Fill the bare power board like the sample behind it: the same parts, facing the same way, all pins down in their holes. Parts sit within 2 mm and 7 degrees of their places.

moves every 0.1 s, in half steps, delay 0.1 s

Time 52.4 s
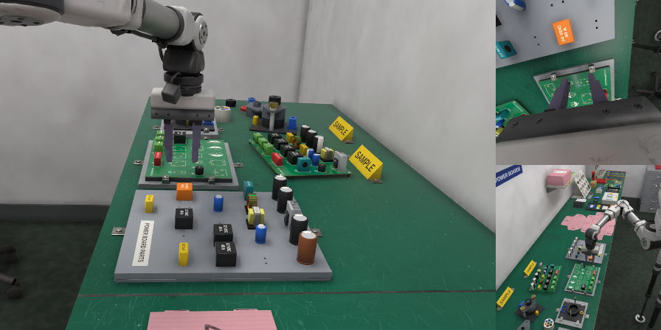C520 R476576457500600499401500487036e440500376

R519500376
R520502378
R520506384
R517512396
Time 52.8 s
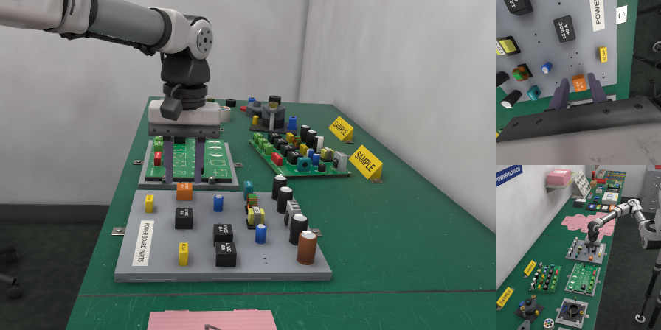C520 R480576432500600499401500487036e423501363

R511518423
R508518451
R505512477
hold
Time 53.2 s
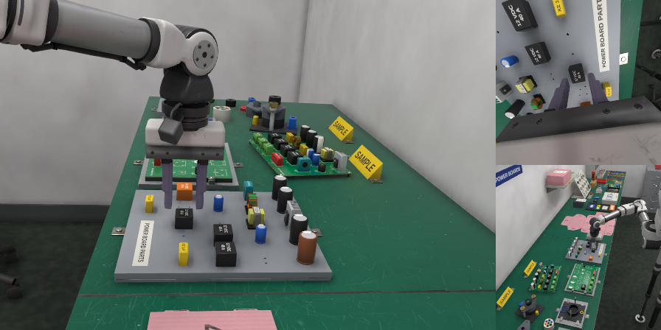C520 R482579416500600500401500487036e414503359

hold
hold
R499512503
R499522503
R499522503
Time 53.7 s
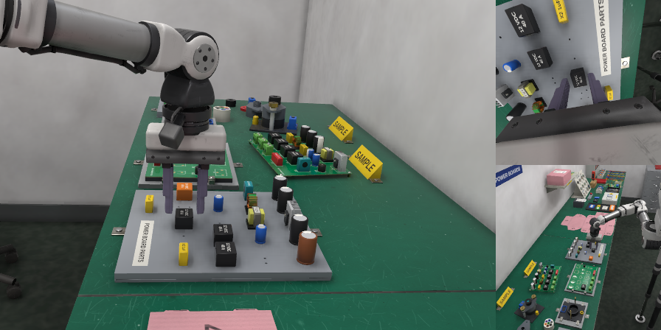C520 R483580415500600499401500488036e414504359

R501514502
R500508500
hold
hold
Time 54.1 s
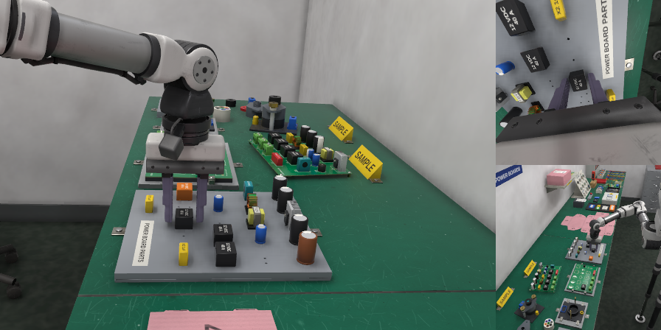C520 R482584415500600499401500488036e414505359

R500500500500500500464
hold
hold
hold
hold
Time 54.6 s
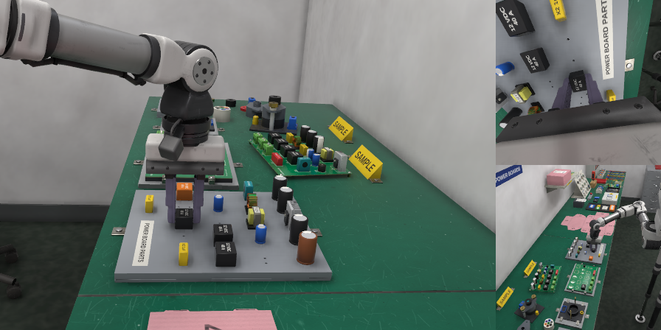C520 R482584415500600499401500488026e414505359

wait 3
R499484503
R499468509
R495452531
R491448557
